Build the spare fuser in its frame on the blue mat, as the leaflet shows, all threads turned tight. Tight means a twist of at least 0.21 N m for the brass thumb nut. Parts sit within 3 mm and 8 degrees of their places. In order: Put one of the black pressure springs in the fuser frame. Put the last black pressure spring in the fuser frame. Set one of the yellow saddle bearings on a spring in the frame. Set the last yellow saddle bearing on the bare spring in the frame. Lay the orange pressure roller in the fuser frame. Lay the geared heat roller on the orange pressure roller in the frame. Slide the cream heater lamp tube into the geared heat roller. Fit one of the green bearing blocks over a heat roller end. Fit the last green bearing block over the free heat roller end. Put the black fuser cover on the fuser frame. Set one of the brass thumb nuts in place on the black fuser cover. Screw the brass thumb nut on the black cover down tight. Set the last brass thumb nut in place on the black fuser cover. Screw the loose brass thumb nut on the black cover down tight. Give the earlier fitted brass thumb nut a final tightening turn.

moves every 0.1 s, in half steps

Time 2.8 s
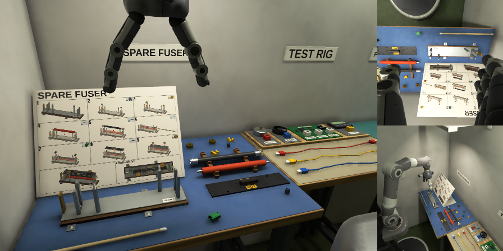C524 R488524360500600500403500475152t500408676i530590678m500590678r470590678e566427307

hold
Ri500503499r500503499
Ri500513494r500513494
Ri500520490r500520490
Ri500528483r500528483
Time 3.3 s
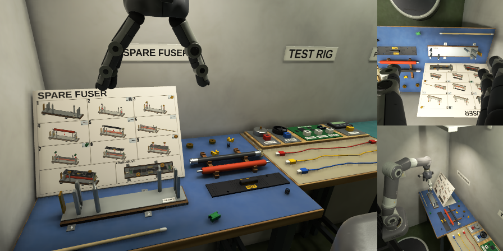C524 R488524360500600500403500475152t500408676i530606671m500590678r470606671e566427307

Ri500521485r500521485
Ri500511491r500511491
Ri500505496r500505496
hold
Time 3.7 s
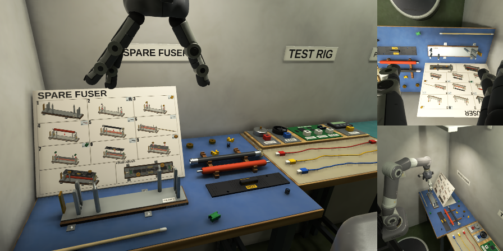C524 R488524360500600500403500475152t500407676i530619662m500590678r470619662e566427307

Rt500501500i500507494m500499500r500507494
R510506502498498500500t500509500m500491500
R523518506498496500500t500512500i500503497m500488500r500503497
R544536513496492499500t500511499m500489499
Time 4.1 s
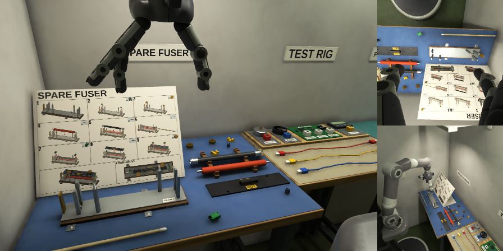C524 R491527361500600499404500473139t500417677i530624658m500580679r470624658e567427307

R565552518492488498500t500509499m500490499
R581564522490486498500t500507500m500489500
R591572525491484496500t500507500m500488500
R597574526491484496500t500507500m500488500
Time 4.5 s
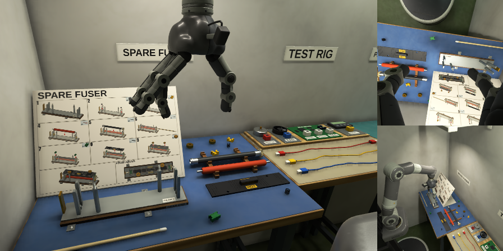C524 R510541366503600492408500462117t500426676i530625657m500566678r470625657e571427310

R596576528491484496500t500507500m500488500
R594576528491484496500t500508500m500488500
R595576526491484494500t500508499m500488500
R595574526491482494500t500509499m500488500
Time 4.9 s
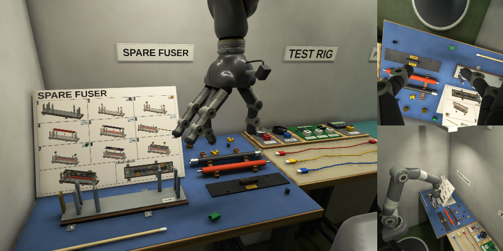C524 R531558372508599485413500450093t500435676i530625657m500551678r470625657e574430319

R595574526491482494500t500509500m500488500
R595576526491484494500t500509500m500488500
R595576526492484492500t500510500m500488500
R595576526494484492500t500510500m500488500
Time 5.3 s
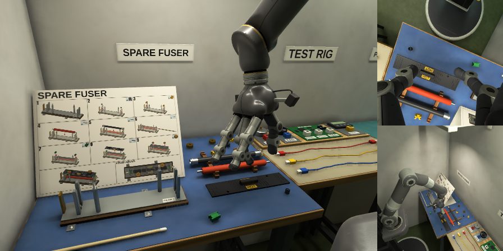C524 R553576377515597479421500439069t500445676i530625657m500537678r470625657e577436331

R593574525494482492500t500510500m500488500
R589570524494484492500t500512500m500488500
R579564522495486495500t500512500m500495500
R564550518497488495500t500512500m500495500
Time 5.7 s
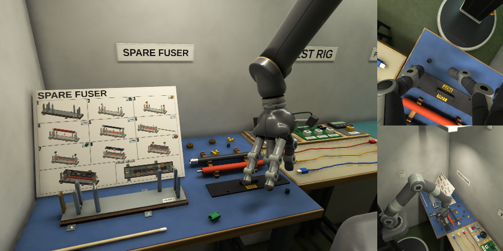C524 R572591382522595476429499430045t500457676i530625657m500526678r470625657e581445343

R545534511497492495500t500512500m500497500
R523518506499496496500t500512500
Rt500512500
R500500500t500503499i500499501m500494498r500499501
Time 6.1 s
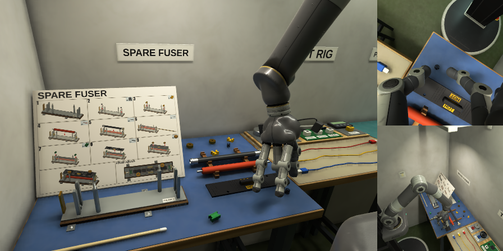C524 R576594384525594476431500428029t500471676i530625657m500523678r470625657e581449347

Rt500509497i500494505m500483494r500494505
Rt500503499i500500501m500497499r500500501
Rt500509498i500497503m500492497r500497503
Rt500500501i500503497m500510503r500503497
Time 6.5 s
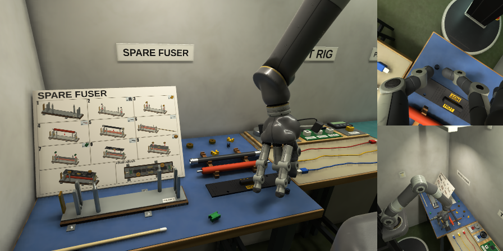C524 R576594384525594476430500428013t500477674i530622659m500513675r470622659e581449347

Rt500500502m500509503
Rt500498502i500502498r500502498
R502508500i500503497r500503497
R504522501i500503497r500503497
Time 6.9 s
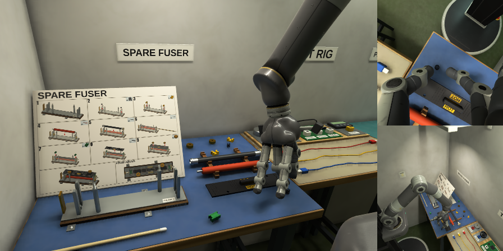C524 R577596384525594476430500428024t500475676i530620661m500522678r470620661e581449348

R506534501i500505496r500505496
R505542503t500501500i500505496m500499500r500505496
R504540501t500505500m500495500
R502532500t500505500
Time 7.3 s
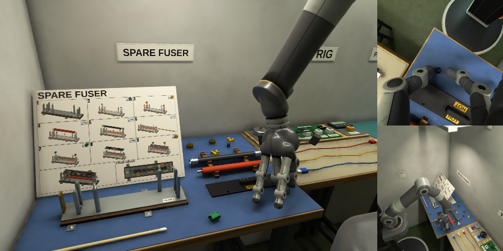C524 R578604384525594476430500428019t500477676i530624658m500520678r470624658e581454353

R500520500t500505500m500495500
R500510500t500505500m500495500
Rt500505500m500495500
R499506498500498502500t500505500
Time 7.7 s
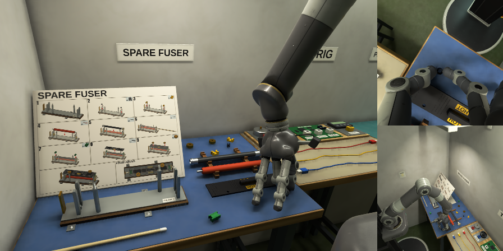C524 R578605384525594477430501428011t500481676i530625657m500515678r470625657e580456354

Rt500503499i500499501m500496498r500499501
Rt500505498i500495505m500493497r500495505
Ri500493506r500493506
R495496497498502501500t500506498i500492507m500493498r500492507
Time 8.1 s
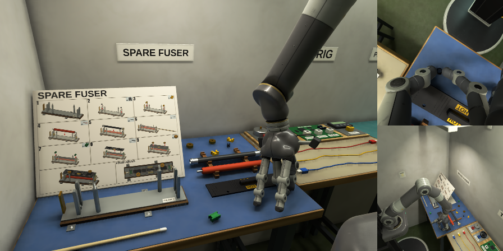C524 R578605384525594477431501428009t500482676i530619662m500514678r470619662e580456354

R491480496498504501500i500492506r500492506
R478466497500514502500i500493505m500495498r500493505
R457466491500528500500t500503499i500496503m500496498r500496503
R433468489500546500500i500497502r500497502
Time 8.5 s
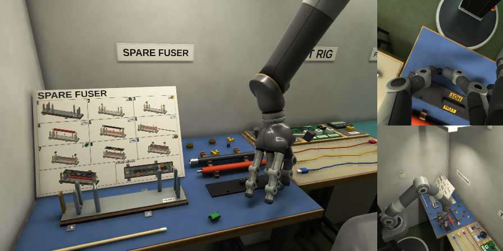C524 R570599382521594473420501440009t500482676i530612667m500514678r470612667e580453351

R413468486498560500500i500499501r500499501
R402464482498568501500i500500499r500500499
R394462480500572502500i500501499m500494498r500501499
R389460481500576502500t500504499i500499500r500499500
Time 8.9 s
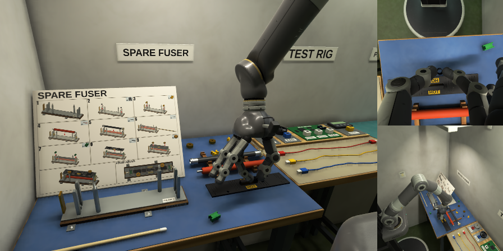C524 R548591379504594466401500489009t500482676i530611667m500514678r470611667e576450348

R390462479500576502500i500495503m500493498r500495503
R390462479500576502500t500505498i500494504r500494504
R388460476500576502500i500493504r500493504
R388462478500576502500i500494503m500493497r500494503
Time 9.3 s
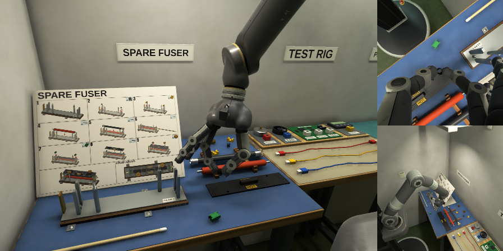C524 R526583374487594469408500539008t500483676i530606671m500514678r470606671e570444341

R388466478500578502500
R386474476500580502500i500497502m500492497r500497502
R385484475500578502500
R386492476501578502500
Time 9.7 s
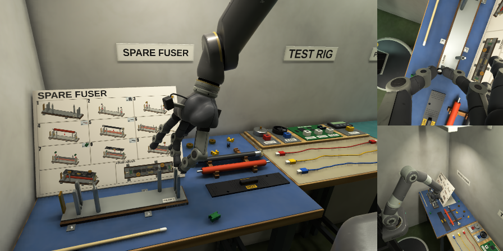C524 R497578369470594483453501588008t500483676i530601674m500514678r470601674e562440332

R390498477502576500500
R399500477502568500500
R410500480501560502500
R419500484501554502500
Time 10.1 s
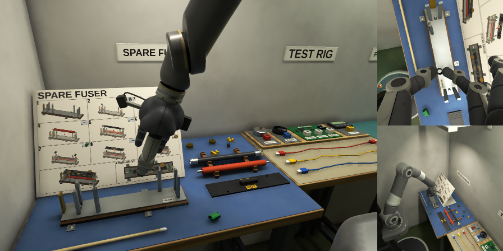C524 R475578365466594500501501600008t500483676i530600674m500514678r470600674e549439322

R425502485502550500500
R426502483502548500500
R426500483502548500500e441514448
R428500484502548500500e441520448
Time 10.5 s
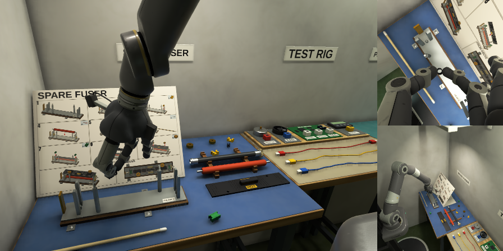C524 R459578362469594512538501593008t500483676i530600674m500514678r470600674e535441310

R425502485502550500500e435526440
R421502484502552500500e432534435
R426502483502550500500e434540436
R434502485502544500500e437542437
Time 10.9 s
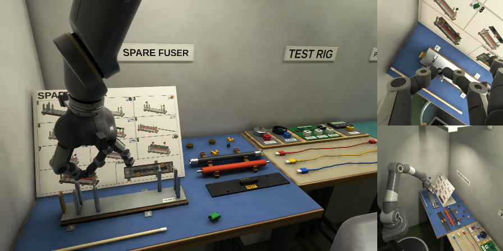C524 R442578359476594523570500572008t500483676i530600674m500514678r470600674e521448297

R449506489502534500500e447542448
R468518494502520500500e464534470
R488522499502508500500e480522489
R498512501t500503499i500501499m500495498r500501499e490510498
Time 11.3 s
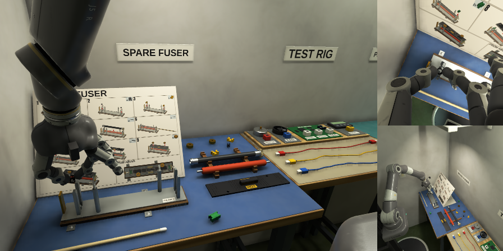C524 R437582358479594527579499562008t500483676i530600674m500514678r470600674e512456290

R500502500500500502500i500504497m500496499r500504497e498502500
Rt500502499i500507496r500507496
Ri500507496r500507496
R502502499i500505497m500495498r500505497
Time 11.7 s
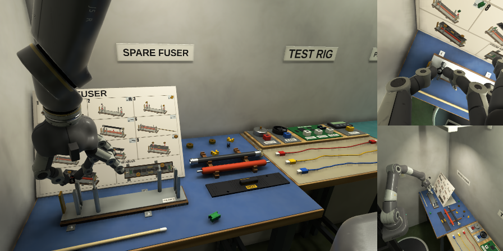C524 R436582358479594527579500562009t500482676i530607670m500515678r470607670e512456290

R507504498
R509510498
R506524501i500502499r500502499
R502538500
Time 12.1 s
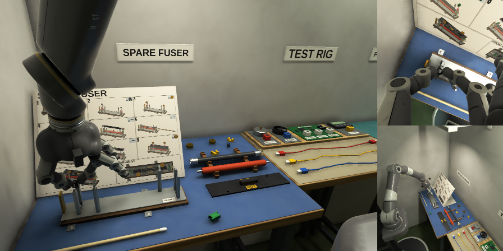C524 R438586357479594527579500562009t500482676i530610668m500514678r470610668e512457290

R498548500
R500552500
R500554500
R502548500
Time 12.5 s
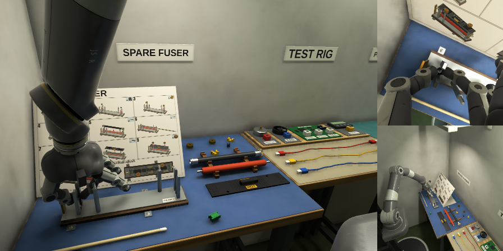C524 R438597357479594527578500562009t500483675i530610668m500515678r470610668e507463293

R500534502
R498524501
Rt500503500m500494498
Ri500498501m500493498r500498501
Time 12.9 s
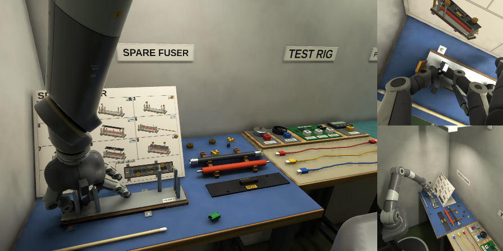C524 R438602357478594527578500562009t500483676i530610668m500515678r470610668e506466294

Rt500504499i500496502r500496502
Ri500495503m500492497r500495503
Rt500502499i500498501m500495498r500498501
Rt500501500i500502499m500499500r500502499
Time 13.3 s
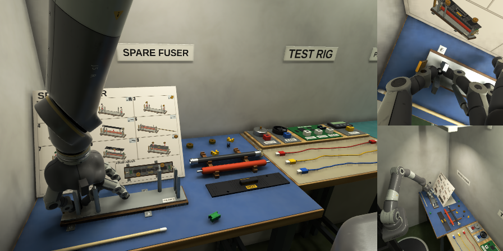C524 R438602357478594527578500562009t500483676i530606670m500515678r470606670e506466294

R498496501t500499500i500503498m500501500r500503498
Rt500497500m500503500
R498490501t500496500m500503500
R498474501
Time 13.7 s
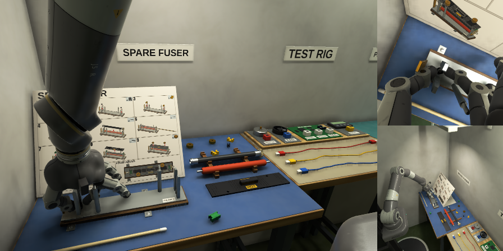C524 R438601357478594527578500562014t500481676i530609669m500518678r470609669e506466294

R498452501t500496500i500501500r500501500
R498430501t500496500
R498416501
R500416500i500502498r500502498
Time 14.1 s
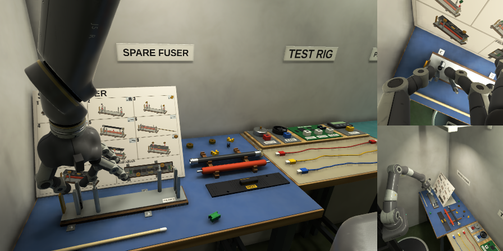C524 R438585357478594527578500562018t500478676i530610668m500519679r470610668e511458291

R505430503499504498500i500508494m500502499r500508494
R516456510499512498500i500511492r500511492
R531478518497524497500i500511492r500511492
R550494529493538496500i500507494m500501500r500507494
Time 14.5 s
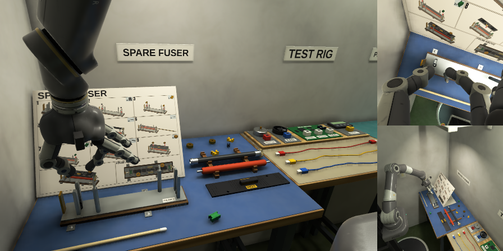C524 R443577360483595527586500551020t500477676i530622659m500520678r470622659e514453288

R570500540491552496500
R588504551489564495500i500502498r500502498
R597504557486572497500i500505496r500505496
R602504561486574499500i500505496r500505496e498508532
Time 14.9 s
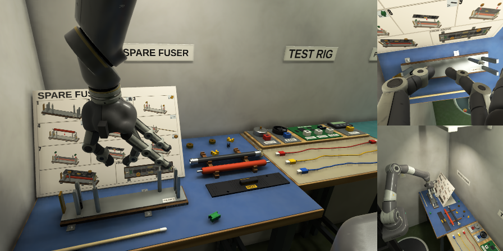C524 R460577370497597524600501509020t500477676i530622660m500520678r470622660e513455289

R606502564486576499500e500506539
R606502562485576500500
R604504561486576505500
R606504562488576507500
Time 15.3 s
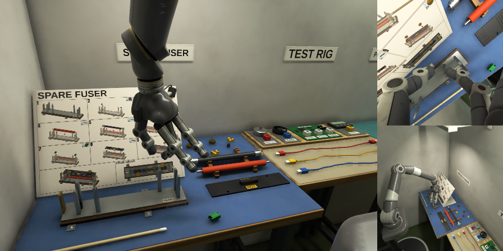C524 R487578385506599510584501445020t500477676i530623658m500520678r470623658e514456299

R606502562488574507500
R603502559490570508500
R590508551494564509500
R573518539496552507500
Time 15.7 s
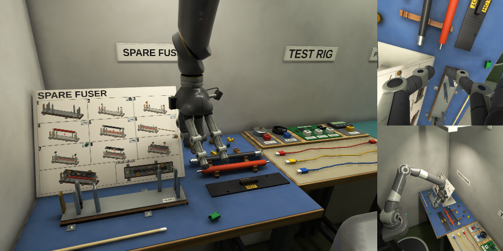C524 R506579396503600502549500413020t500477676i530623658m500520678r470623658e517458311

R553534528497534505500
R531552518499520504500
R515558508500510500500
R504550501
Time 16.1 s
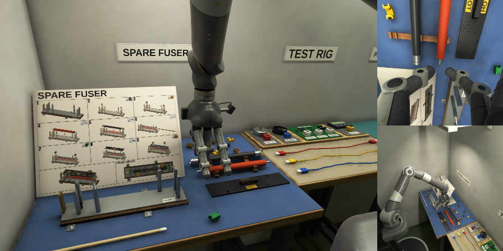C524 R514591400500600499532499405020t500477676i530623658m500520678r470623658e516464319

R500534500
R500516500
hold
hold
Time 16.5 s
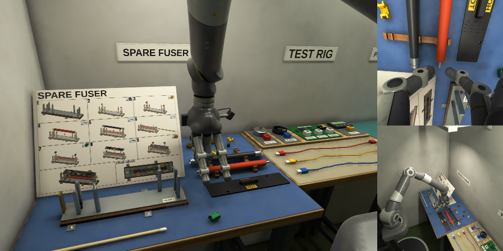C524 R514594400500600500532500405020t500477676i530623658m500520678r470623658e515466320

hold
R500480502500496500500
R499460504500490500500t500495500m500505500
R498444508503474497500
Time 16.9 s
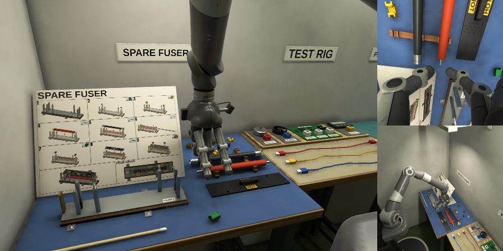C524 R514590401500600500535500406022t500476676i530623658m500521678r470623658e516464319

R496434516504454491500
R492418523507434487500
R491406527509422488500
R493400529513416489500
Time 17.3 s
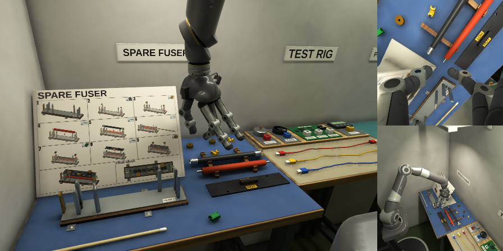C524 R512569406507599509580500439030t500472676i530623658m500525678r470623658e522455315

R493398529515412491500
R493402527516412494500
R495408528517418496500
R496420524515430500500
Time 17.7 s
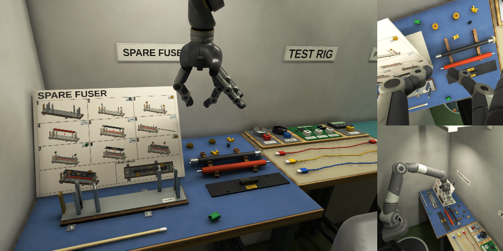C524 R510548413500597524600500501030t500472676i530623658m500525678r470623658e535441310

R497434520510444500500
R499454514508462500500
R498472508506476501500
R499486504501488502500
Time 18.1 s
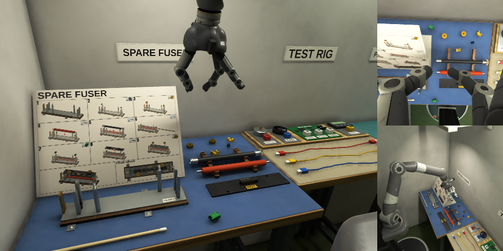C524 R510539415492596528596500528030t500472676i530623658m500525678r470623658e545435309

R500496502
R500500502500500500500
hold
R502502499t500503500m500497500
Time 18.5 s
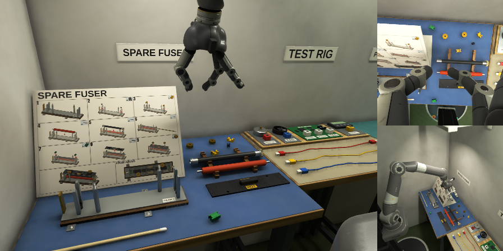C524 R510539416492596528596500528030t500472676i530623658m500525678r470623658e545435309

R508508500500490500500t500505499i500500499m500493498r500500499
R516514502498476500500t500502500i500501499m500498500r500501499
R526526504494460499500t500505499i500501499m500492498r500501499
R535536507495446497500t500512496i500499501m500483494r500499501
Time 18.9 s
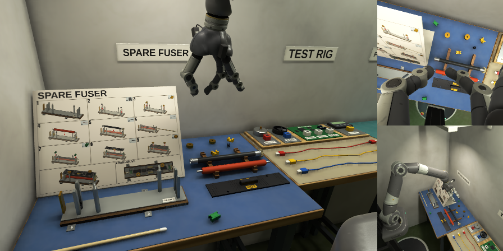C524 R514543416487596523587500550018t500477675i530621660m500518676r470621660e549435313

R542544506495436497500t500502500i500503497m500497500r500503497
R544546505493430496500t500496502i500505496m500508503r500505496
R546548507493426494500
R546550507496422493500t500496501
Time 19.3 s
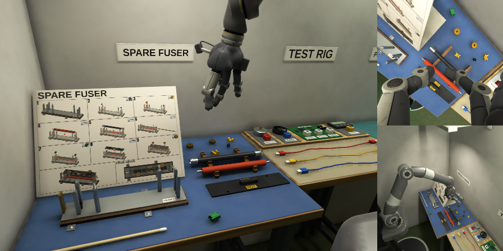C524 R524554417482598510548500588022t500476676i530624658m500521678r470624658e556437325

R547554510496418491500i500501499r500501499
R549558520498416491500
R544562538500414490500
R537566557500412490500
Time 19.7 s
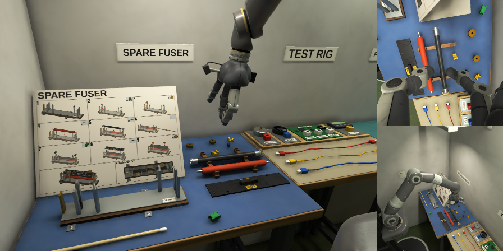C524 R534567423487599498484500599024t500476676i530625657m500522678r470625657e561446339

R532568570502412490500
R530570580506412491500
R529568581508412492500
R528566579508416492500
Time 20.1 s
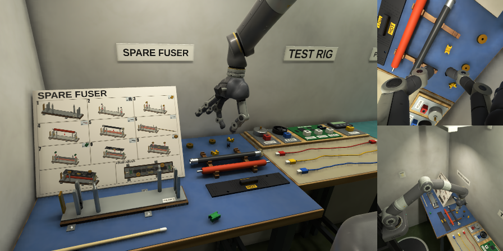C524 R541582440496600495425500566024t500476676i530625657m500522678r470625657e563465357

R523560572510426494500
R518548558509440498500
R514534543507454498500
R509522529506468500500
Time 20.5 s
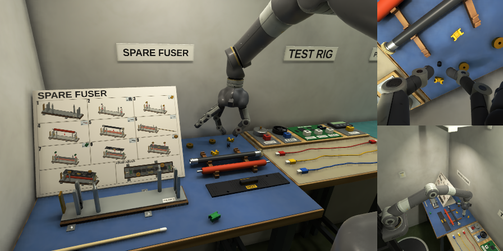C524 R545592452500600498404500529024t500476676i530625657m500522678r470625657e566480366

R504514517504482499500
R504506507502492499500
R500500502502498500500
hold
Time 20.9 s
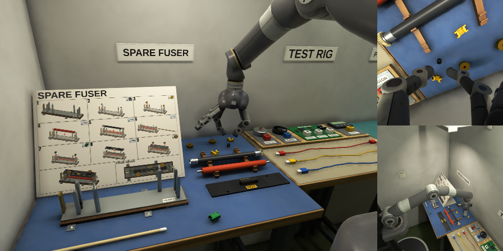C524 R545594454500600500403500523024t500476676i530625657m500522678r470625657e567482367

hold
R500500500
R500502500
R500512500
R500528498
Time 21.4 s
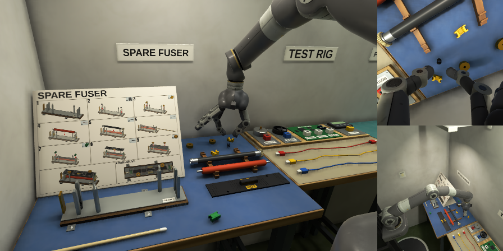C524 R545595454500600500403500524024t500476676i530625657m500522678r470625657e567482367

R500540498
R502544499t500503500m500497500
R502538500t500504500m500495500
R500530500t500504500
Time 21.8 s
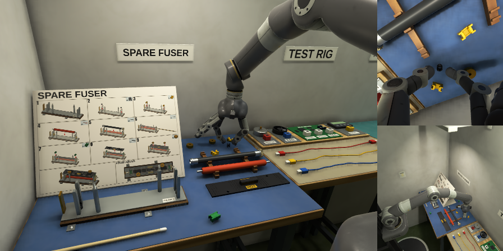C524 R545603454500600500403500524020t500477676i530625657m500520678r470625657e567487369

R499518498t500504500m500495500
R500506500t500504500m500495500
Rt500504500m500495500
R500502500t500504500
